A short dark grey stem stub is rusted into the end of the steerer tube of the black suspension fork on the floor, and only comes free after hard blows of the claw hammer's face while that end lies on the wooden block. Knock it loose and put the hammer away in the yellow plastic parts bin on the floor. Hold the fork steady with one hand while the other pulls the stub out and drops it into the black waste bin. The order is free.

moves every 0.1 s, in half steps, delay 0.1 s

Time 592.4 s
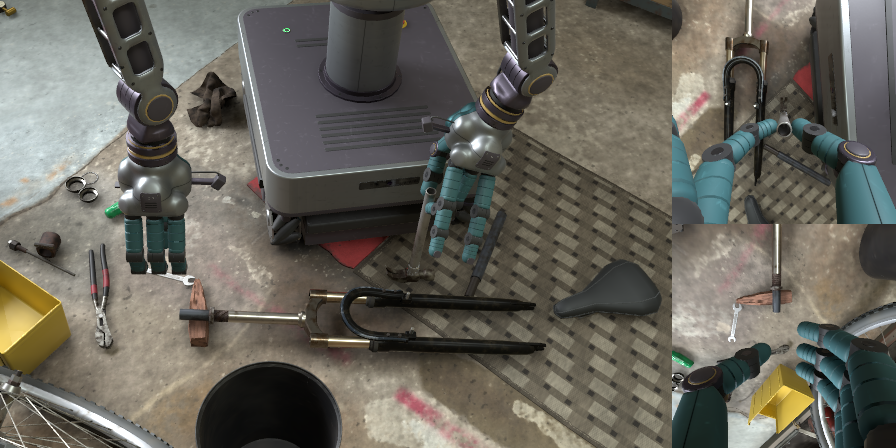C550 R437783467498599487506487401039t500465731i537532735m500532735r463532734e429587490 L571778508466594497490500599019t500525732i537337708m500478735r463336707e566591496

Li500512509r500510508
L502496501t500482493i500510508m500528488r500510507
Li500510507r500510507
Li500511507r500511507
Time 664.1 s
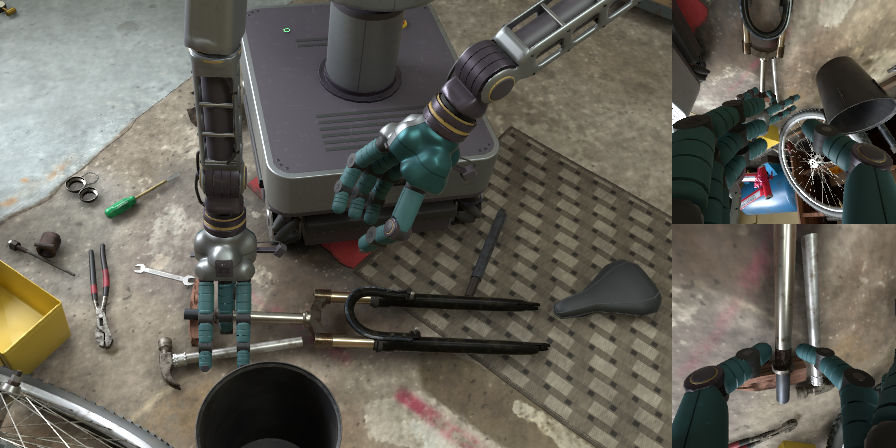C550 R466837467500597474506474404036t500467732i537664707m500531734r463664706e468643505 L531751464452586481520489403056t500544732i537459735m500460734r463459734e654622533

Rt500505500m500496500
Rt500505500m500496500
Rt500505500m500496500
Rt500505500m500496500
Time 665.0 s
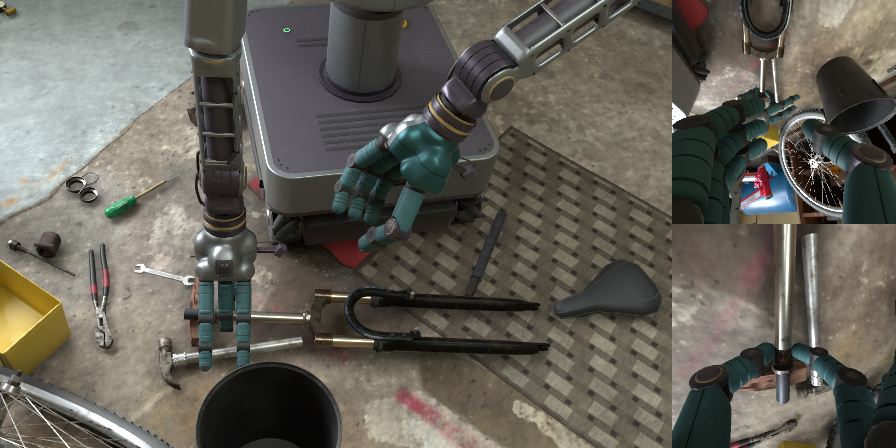C550 R466837467500597474506474404022t500473732i537664707m500523735r463664706e468643505 L531751464452586481520489403056t500544732i537459735m500460734r463459734e654622533

Rt500520492i500490508m500474488r500490508
Rt500520492i500490508m500473488r500490508
Ri500490507r500490507
Ri500489507r500489507
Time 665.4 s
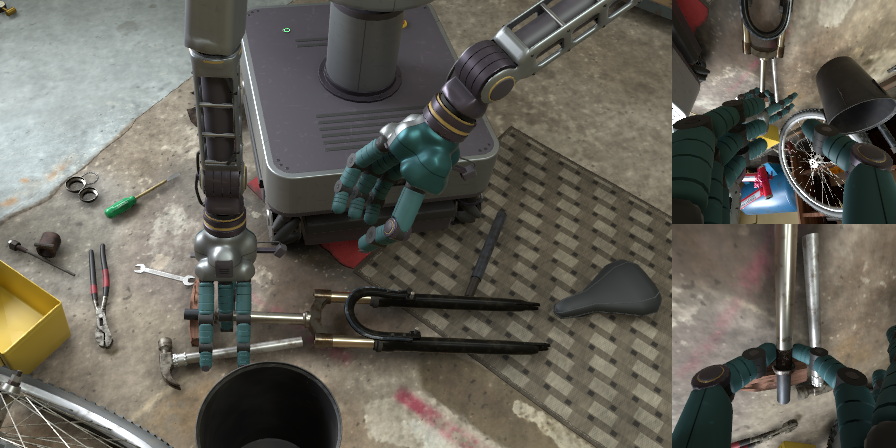C550 R466838467500597475506475403018t500476731i537653716m500522734r463653715e468643506 L531751464452586481520489403056t500544732i537459735m500460734r463459734e654622533

Ri500489507r500489507
Ri500489507r500489507
Ri500489506r500489506
Ri500489506r500489506
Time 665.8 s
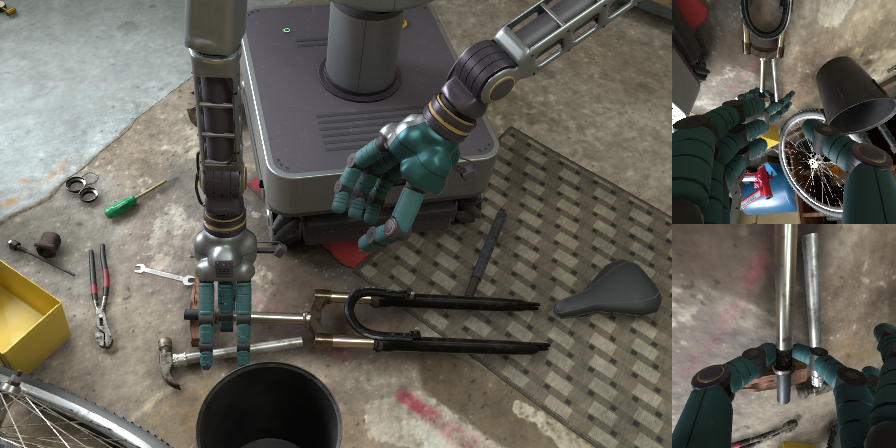C550 R466838467500597475506475403018t500476731i537640724m500522734r463640724e468643506 L531751464452586481520489403056t500544732i537459735m500460734r463459734e654622533

R498492499i500489505r500489506
Ri500491504r500491505
R501492498
hold
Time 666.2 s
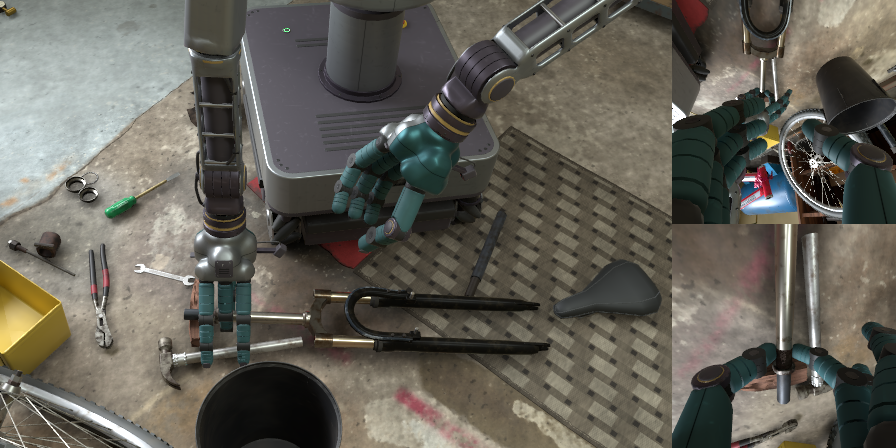C550 R466838467500597475506475403018t500476731i537627731m500522734r463627731e468643506 L531751464452586481520490403056t500544732i537459735m500460734r463459734e654622534

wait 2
Rt500510497m500486495
Rt500501500m500499500
R500492500t500499500m500501500
Rt500499500m500502500
Rt500499499m500502499
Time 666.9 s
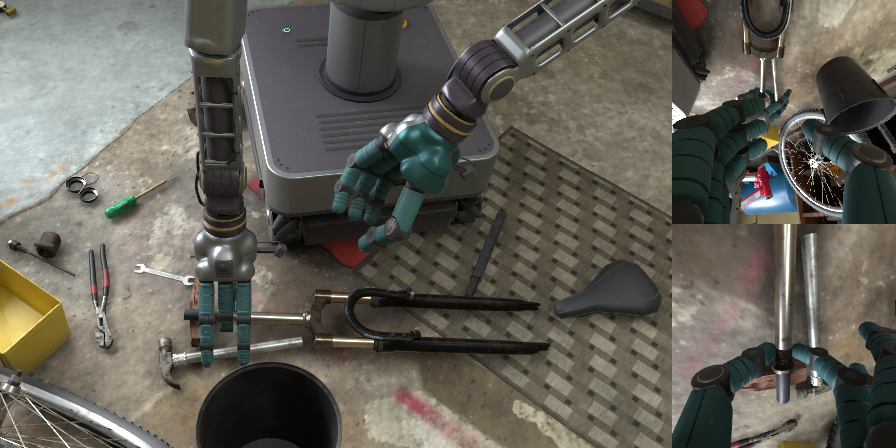C550 R466837467500597474506475403021t500474732i537624732m500523735r463625732e468643505 L531751464452586481520489403056t500544732i537459735m500460734r463459734e654622534

Rt500499499m500503500
Rt500497499m500503500
Rt500497499
hold
Ri500509496m500501500r500509495
R500498500i500524487m500501500r500522488
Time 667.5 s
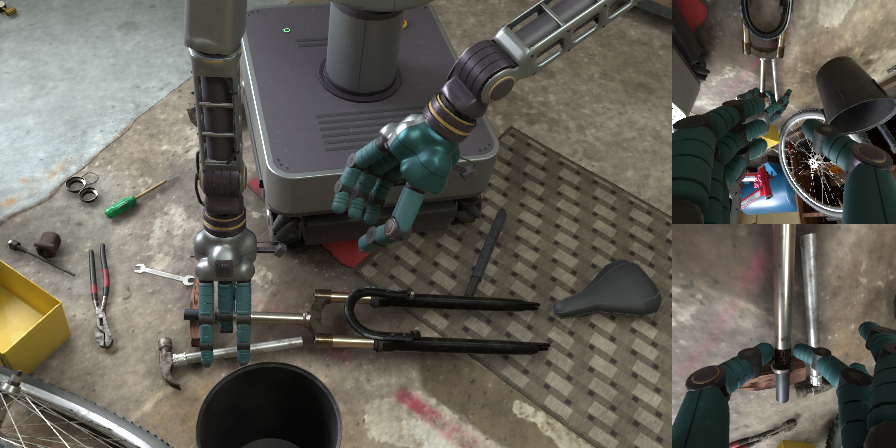C550 R466837467500597474506474404029t500469731i537624732m500527734r463625732e468643505 L531751464452586481520489403056t500544732i537459735m500460734r463459734e654622533

R499504497i500527485m500501500r500526485e485514515
R500504496t500503501i500531479m500496501r500531478e481516520
Rm500496500r500521484e486510514
Rt500504501m500495500
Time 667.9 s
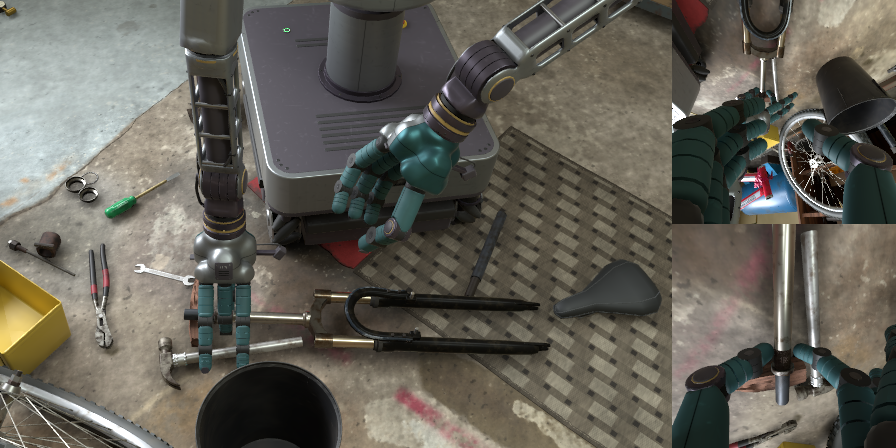C550 R466838467500597475506475403028t500470732i537657713m500526735r463656714e466644507 L531751464452586481520489403056t500544732i537459735m500460734r463459734e654622533

Rt500499500m500494500
Rt500499500
Rm500495500
Rm500494500
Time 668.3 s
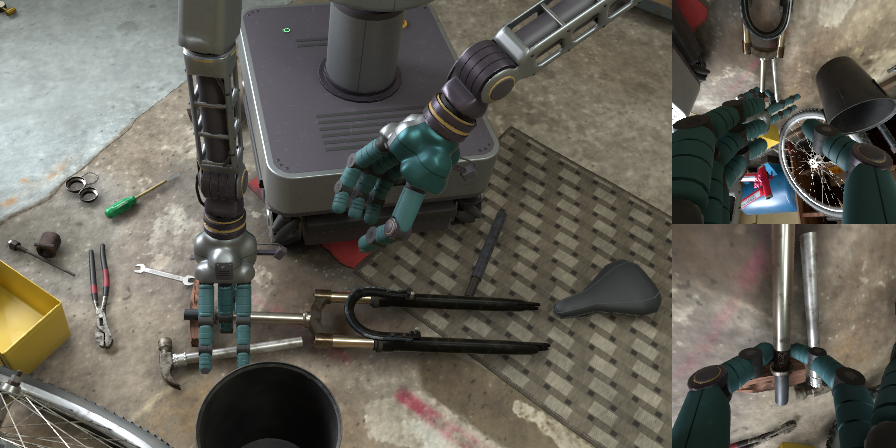C550 R466838466500597474506475403022t500470732i537664707m500520735r463664706e466644507 L531751464452586481520489403056t500544732i537459735m500460734r463459734e654622533

Rm500494500
Rt500505499m500495498r500499501
Rt500512496i500496504m500485493r500493506
Rt500519493i500491508m500476487r500490508
Rt500520492i500488510m500473486r500490508
Ri500489509m500472487r500490508
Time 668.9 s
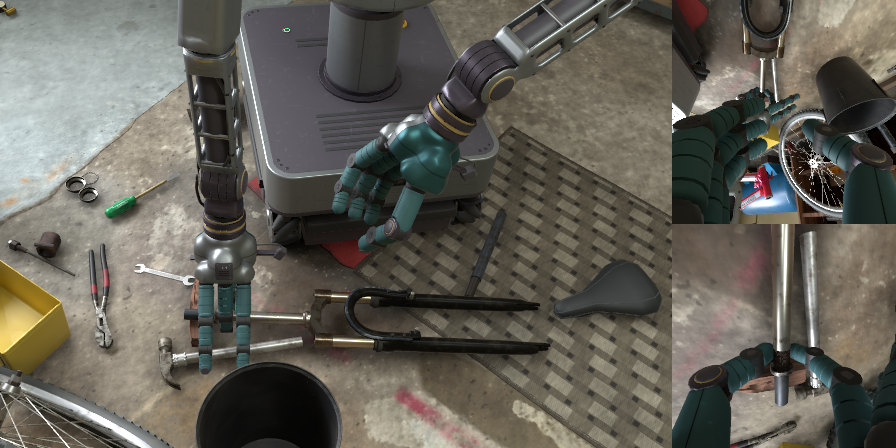C550 R466838466500597475506475403016t500472732i537660710m500516734r463659711e466644507 L531751464452586481520490403056t500544732i537459735m500460734r463459734e654622533

Rt500519493i500489508r500490507
Ri500490507r500489507
Rr500489507
Ri500492505r500489507
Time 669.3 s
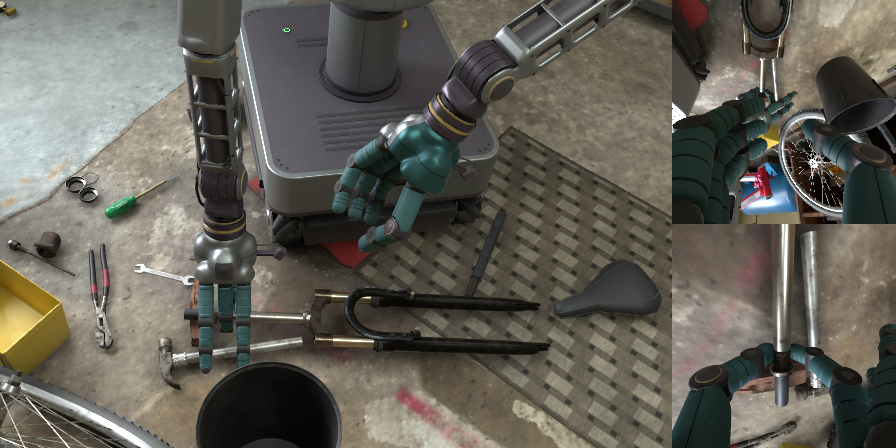C550 R466838467500597475506475403015t500473731i537646721m500516734r463646721e466644508 L531751464452586481520489403056t500544732i537459735m500460734r463459734e654622534

Ri500493504r500489506
R500490500i500494504r500489506
R500488500i500494503r500491505
R500482500r500491504
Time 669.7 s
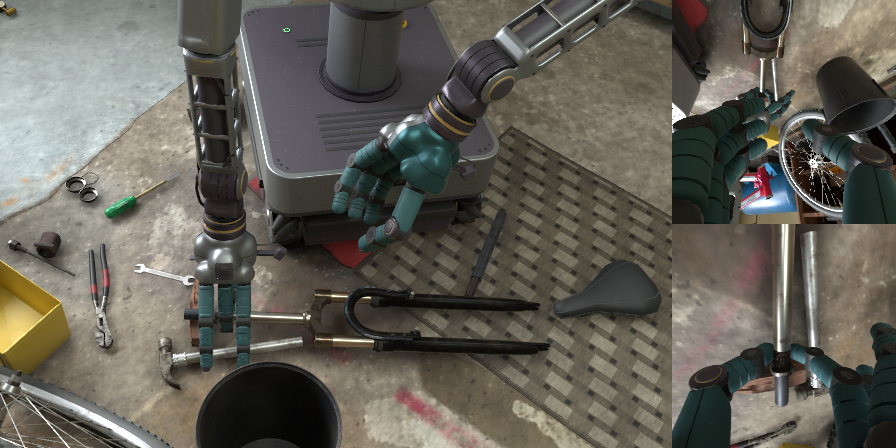C550 R466838467500597475506475403015t500473731i537638726m500516734r463633728e466644507 L531751464452586481520489403056t500544732i537459735m500460734r463459734e654622534

R502472501
R503454497500498500500i500496502
R506438492502496501500i500495502
R508426486
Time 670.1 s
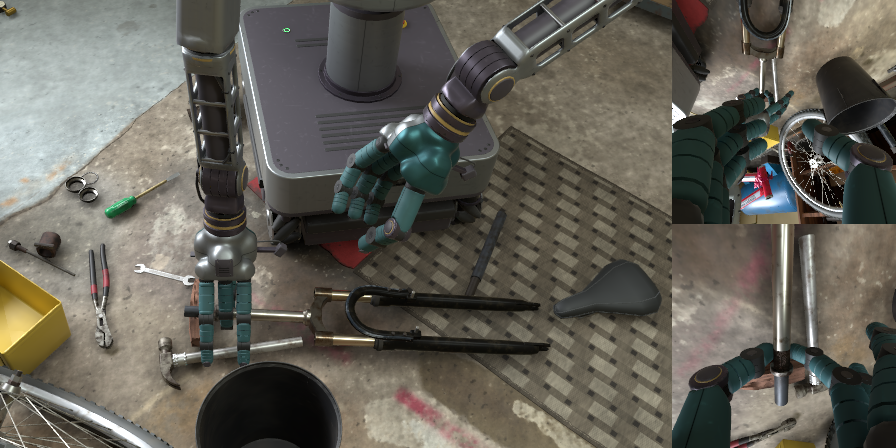C550 R466835467500597474506474404015t500473732i537633729m500516734r463624732e465641504 L531751464452586481520490403056t500544732i537459735m500460734r463459734e654622534

R510412487504496500500i500496501
R510410487504494500500i500496502
R511414483504494500500 L501496503
R513422484505494498500
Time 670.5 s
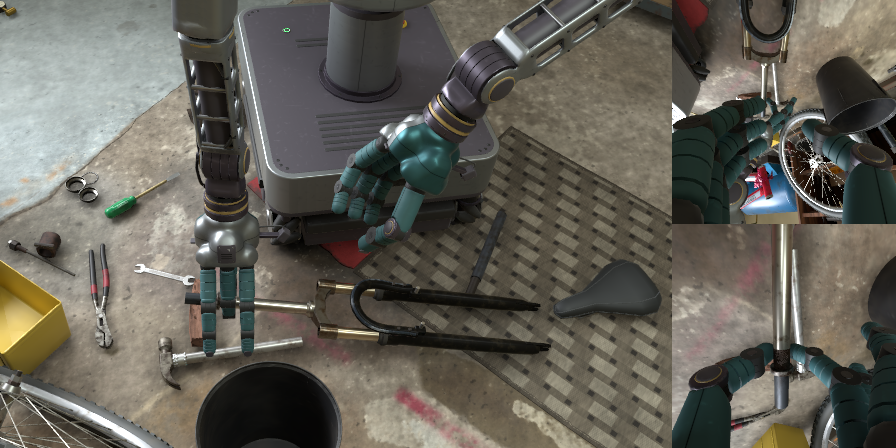C550 R468820464500597475509475404015t500473732i537627731m500516734r463624732e466625492 L531751464452586481520490403056t500544732i537459735m500460734r463459734e654622533

R516420483505494498500
R518420483504494500500
R518420483504494500500
R519420484504496500500
